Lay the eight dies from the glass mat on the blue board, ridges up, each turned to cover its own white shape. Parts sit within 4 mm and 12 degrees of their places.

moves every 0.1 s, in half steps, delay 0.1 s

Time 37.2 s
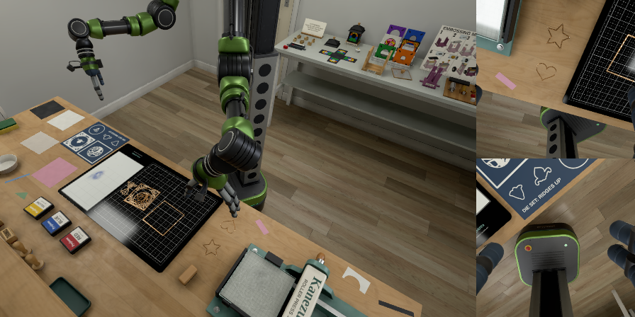C544 R354654514499600507464493593090t500446646i512553647m488553647e419595575 L489648364499600499406500533126t500575645i512426647m488426647e502591445

R474492560506546504500t500511493i500489492m500489492
R476492559506546504500t500512487i500487486m500487486
R478490558503546503500t500512486i500488487m500488487
R479490556503546503500t500511490i500489491m500489491
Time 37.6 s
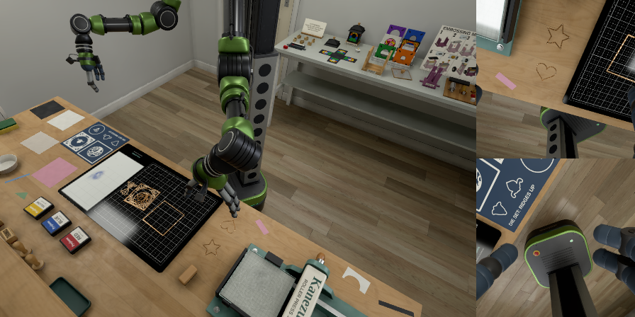C544 R348653525501599512494488599056t500462637i512535637m488535637e421598581 L489648363499600499406500533126t500575645i512426647m488426647e502591445

R479488556502546504500t500511495i500490496m500490496
R480490553500546504500t500510499i500490499m500490499
R482488552499546503500t500504500i500499500m500499500
R482486552497546503500t500506498i500496499m500496499
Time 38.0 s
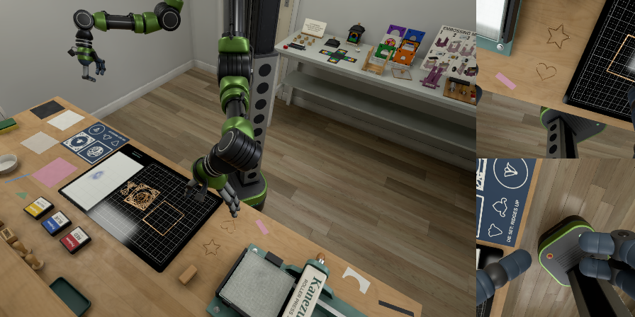C544 R344651534503599512522488597031t500475630i512523631m488523631e424600585 L489648364499600499406500533126t500575645i512426647m488426647e502591445

R483484554497546503500t500504500i500497500m500497500
R484484551495546504500t500506498i500496499m500496499
R484484551495544504500t500512494i500491497m500491497
R485484550494544505500t500502500i500499500m500499500
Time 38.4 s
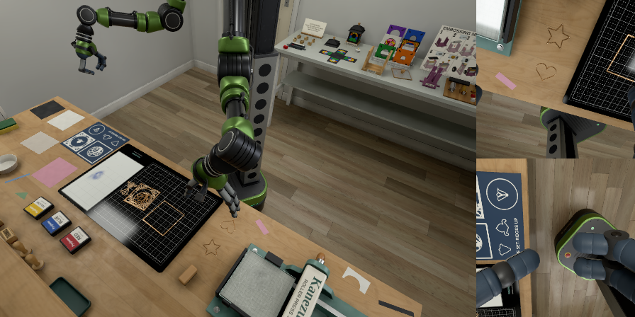C544 R341649543504600509548490587023t500480628i512520630m488520630e427602589 L489648364499600499406500533126t500575645i512426647m488426647e502591445

R485482549492544506500t500506498i500495499m500495499
R485482549492544506500t500495504i500501502m500501502
R487480543492540506500
R489484538492534506500
